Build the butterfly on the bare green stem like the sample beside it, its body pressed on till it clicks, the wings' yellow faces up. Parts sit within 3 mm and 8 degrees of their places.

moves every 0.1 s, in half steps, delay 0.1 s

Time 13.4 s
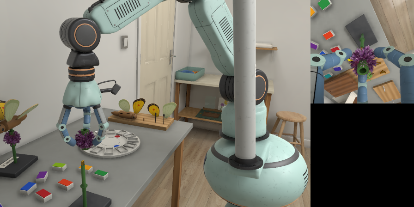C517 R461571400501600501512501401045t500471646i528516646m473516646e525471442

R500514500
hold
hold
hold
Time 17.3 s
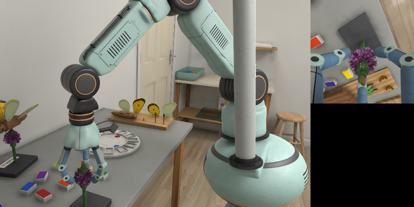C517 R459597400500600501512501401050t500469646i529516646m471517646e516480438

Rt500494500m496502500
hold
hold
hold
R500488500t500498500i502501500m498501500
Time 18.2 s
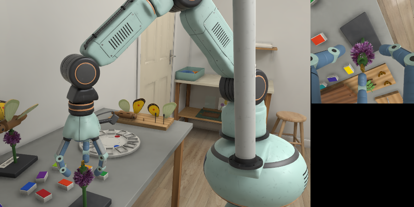C517 R460588400500600500512500401067t500459646i536521646m464521647e518477439

R500438510500502500500
R503454536500510500500
R503466566500520500500
R506478596500536498500
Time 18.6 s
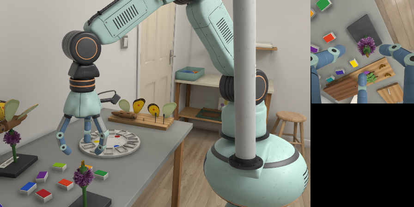C517 R460576406500600500507500400068t500459646i536521646m464521647e524472444

R508486614500550498500
R507494626500566500500
R507498626502576500500
R507502626502580500500
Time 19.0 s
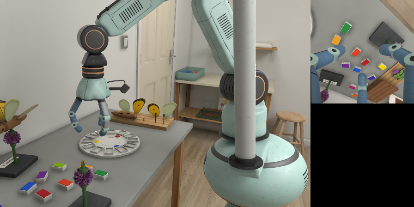C517 R461574431500600500465500406068t500458646i536521646m464521647e530466455

R507504628500580500500
R507506630500580500500
R507508628502580500500
R507512626502580500500
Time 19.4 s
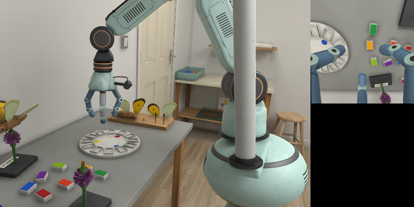C517 R462574455500600499422500437068t500458646i536521646m464521647e534463465

R507514626500578500500
R507514628500578500500
R507514630502580498500
R507516628502578498500
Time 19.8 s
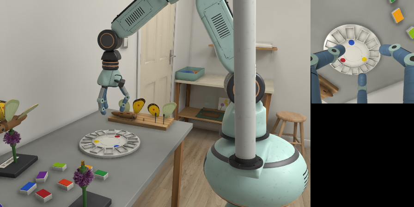C517 R463577483500600499400500492068t500458646i536521646m464521647e534464474

R507518626502576500500
R507520626502578500500
R507520626502578500500
R507522626502578500500
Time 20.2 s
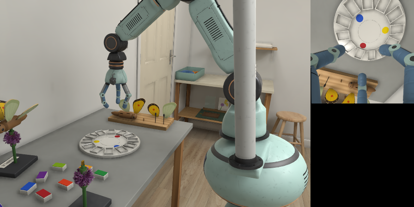C517 R465581514501600499418501557068t500458646i536521646m464521647e530468484

R507524624502580500500
R507526624502580500500
R507528624502580500500
R507532622502580500500
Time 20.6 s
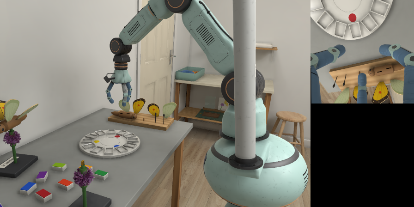C517 R466587542501600499465501594068t500458646i536521646m464521647e526476497

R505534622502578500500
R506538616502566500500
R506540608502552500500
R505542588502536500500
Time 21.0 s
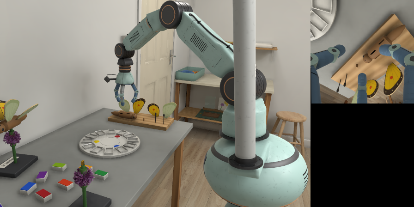C517 R468594568501600499518501598068t500458646i536521646m464521647e522490512

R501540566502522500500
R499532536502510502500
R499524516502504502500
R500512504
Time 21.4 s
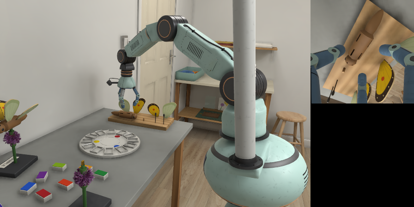C517 R468602580500600499533501594068t500458646i536521646m464521647e520502522

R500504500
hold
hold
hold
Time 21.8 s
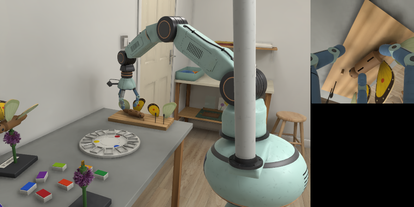C517 R468603581500600499533501594068t500458646i536521646m464521647e520503522

hold
hold
R500488502500496500500
R502478502498486502500
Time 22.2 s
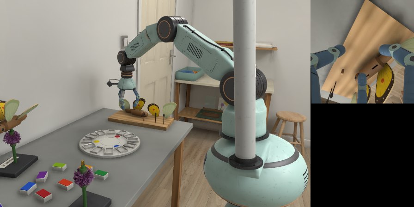C517 R468603581500600499533501594068t500458646i536521646m464521647e520503522

R508470506496470504500
R514468511494452506500
R517470517492436508500
R519474519492424510500
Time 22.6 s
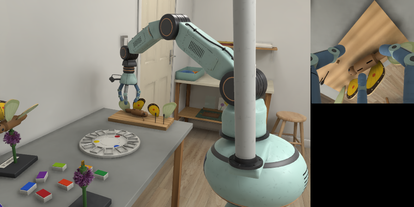C517 R469597582498600496512504599068t500458646i536521646m464521647e522501523

R521478519493420514500
R521480519493420516500
R525482523495418518500
R525484523495418520500
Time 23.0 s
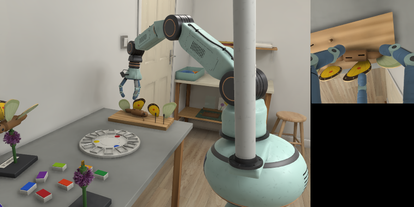C517 R474592586492599488455507589068t500458646i536521646m464521647e526501527

R525486523497420520500
R527490525499420522500
R527494525499422524500
R527496523501420526500
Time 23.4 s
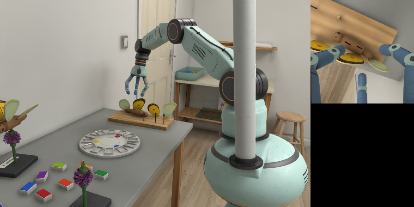C517 R479589591486597479412498547068t500458646i536521646m464521647e531505532

R525504521501422528500
R523510519503424530500
R521518515505424532500
R518524511507424532500
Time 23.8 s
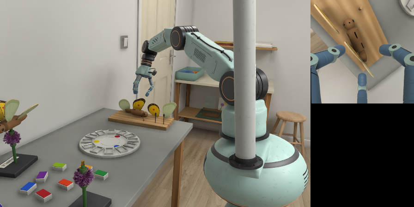C517 R485589596480593469405474483068t500458646i536521646m464521647e535512538

R510530504507426534500
R504534498507432534500
R500536492507442530500
R496536488505456522500
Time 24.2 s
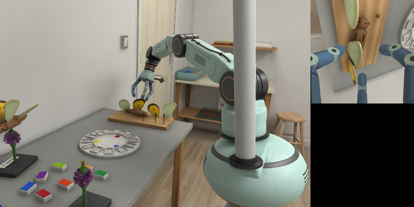C517 R487595596475589462431456442068t500458646i536521646m464521647e537520543

R492530488503474514500
R492524490502488508500
R496512494
hold
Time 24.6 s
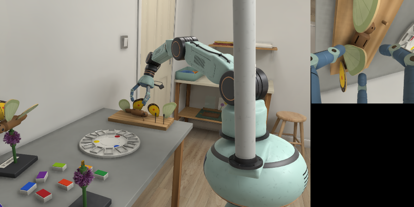C517 R485602593473587458452450428068t500458646i536521646m464521647e537523544

R500500502502500500500
hold
hold
R498512494500496500500t500505500i496498500m504498500
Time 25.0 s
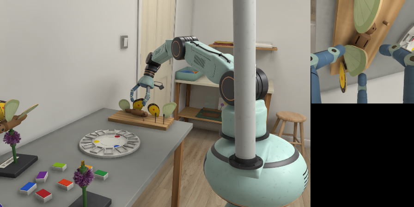C517 R485602594473587459452451427068t500458646i536521646m464521647e537523543

R494526490500494500500
R491538486498494500500t500505500i496498500m504498500
R489544482498494500500t500505500i496498500m504497500
R491538484t500505500i496498500m504497500
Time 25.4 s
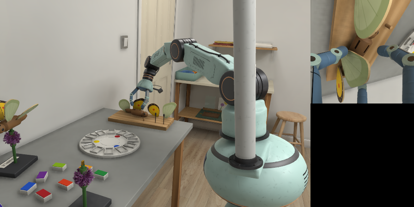C517 R484607592474587458455451426060t500463646i533519647m467519647e535525543

R492524488t500499500i496498500m504497500
R496512494t500498500i496498500m504498500
Ri500499500m504497500
Ri500499500m504497500
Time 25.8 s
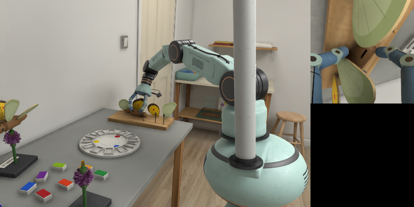C517 R483613589475587457456450425053t500464647i529518647m471517647e534527543

Rm505496500
Ri500499500
Rm505496499
Rm506495499
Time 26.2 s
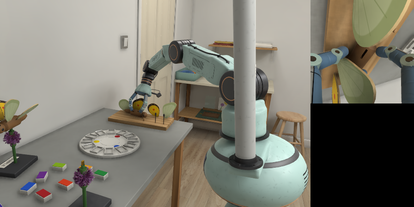C517 R483613589475587457456450425053t500464647i530518647m473517648e534527543

hold
Rm505495499
Rm505495499
hold
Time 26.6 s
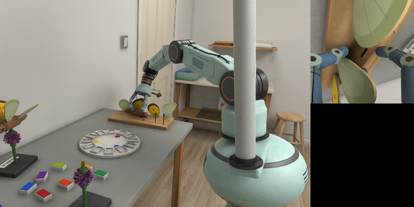C517 R483613589475587457456450425050t500464647i530518647m477515647e534527543

Rm504496500
Rm504496500
Rm505495500
Rm505495499
Rm506494499
Rm506494499
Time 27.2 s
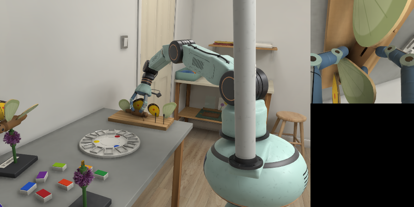C517 R482612589475587457456450425047t500464647i530517647m480514648e534527543

Rm506494499
Rm506494499
Rm506494499
Rm506493499
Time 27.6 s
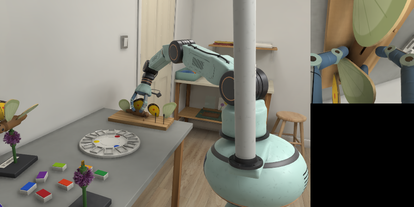C517 R482612589475587457456450425045t500464647i530517647m484512648e534527543

Rm506493499
Rm506493498
Rm507492498
Rt500504499i496498499m504494497
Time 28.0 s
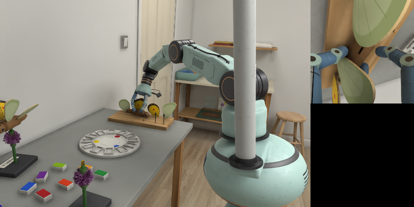C517 R483613589475587457456450425042t500463647i530517647m489511648e534527543

Rt500507498i492495497m508491494
R502494500
R502480500
R500454500i498499500
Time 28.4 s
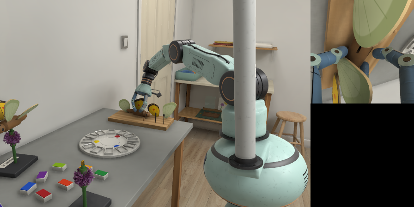C517 R483613589475587457456450425037t500463646i525514645m492510647e534526543

R496432498t500507499
R484408489502498500500
R471396477504494500500
R459390462506490502500
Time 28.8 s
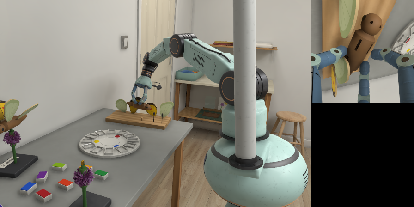C517 R482602589475587457456450425033t500462647i522513645m494508646e534518540

R454392450508486502500
R454398442508482504500
R452402436510480504500
R455406430512476504500
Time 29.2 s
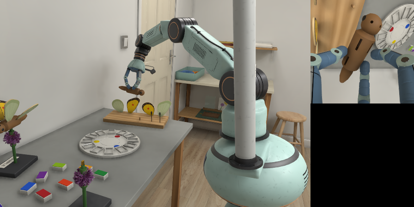C517 R473576578477589460465454418033t500463647i522512645m494509646e531502531

R455410424512474504500
R457416418512474504500
R457420414512474504500
R459426408512472504500
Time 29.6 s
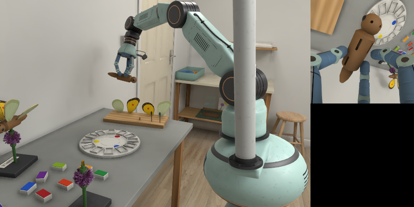C517 R463556562481592465482462409033t500463647i522512645m494509646e529487517

R462432404510472504500
R464436399510474502500
R466440397510474502500
R470446391510472502500
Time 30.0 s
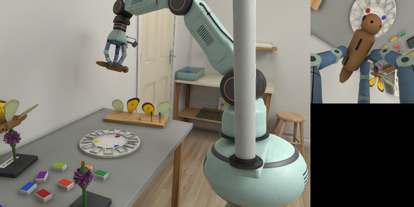C517 R456543544484594469500469405033t500463647i522512645m494509646e529477502

R472452387510472502500
R474460385510472502500
R478466385508474502500
R480474383508474502500
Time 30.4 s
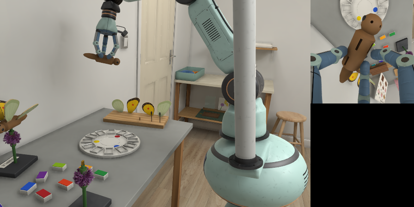C517 R450532520489596474521477405033t500463647i522512645m494509646e531469489

R485480379508472502500
R487486375508472500500
R491492376508472500500
R495500378508472500500
